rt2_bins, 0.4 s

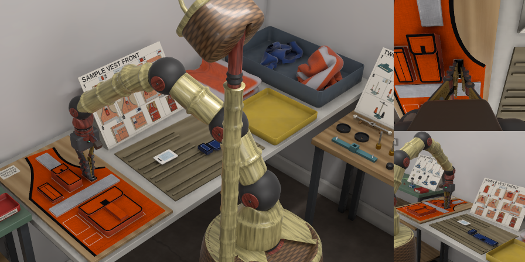R 669 195 38, 0 0 -100, 4 -100 0, 6. Base. Camera -856 1086 1450, 60 -55 -58, -68 -74 1

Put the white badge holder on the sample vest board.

0 124 116 162 131 117 128 165 128 128 128
